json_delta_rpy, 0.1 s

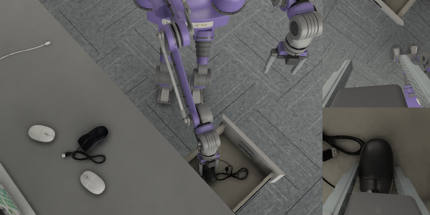R 634 125 540, 24 10 -97, 38 -93 0, 56. L 393 310 1001, 0 0 -100, 0 -100 0, 80. Camera 1010 -36 2021, -41 -4 -91, -7 100 -1

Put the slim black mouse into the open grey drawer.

{"right": {"position": {"x": 0.6, "y": -0.1, "z": -2.3}, "grip": 0.57}}
